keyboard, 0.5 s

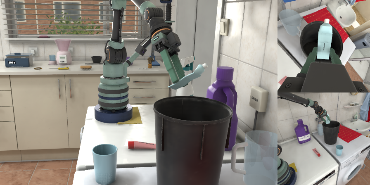R 113 179 752, 29 72 -64, -63 -36 -69, 38. Camera 475, 0 28 96, 100 -1 0

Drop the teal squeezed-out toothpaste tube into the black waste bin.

> d7 f28 s19 i6 e15 l13 x4
